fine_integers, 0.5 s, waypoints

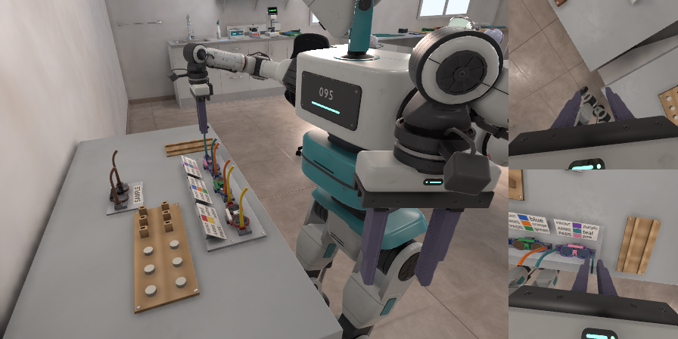R 303 -475 136, 1 0 -100, -14 -99 0, 18. L 320 370 220, 0 0 -100, 87 -50 0, 60. Base. Camera 604 541 534, -39 -79 -48, -89 46 -3
30340,-47549,13569,31300,-2242,140,1757,32014,36961,21980,-27189,-15707,-73,5989,0,0,0

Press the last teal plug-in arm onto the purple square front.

29572,-48728,19362,31299,-2237,55,1757,32024,36958,21974,-27191,-15706,-73,5989,-1,-2,-2
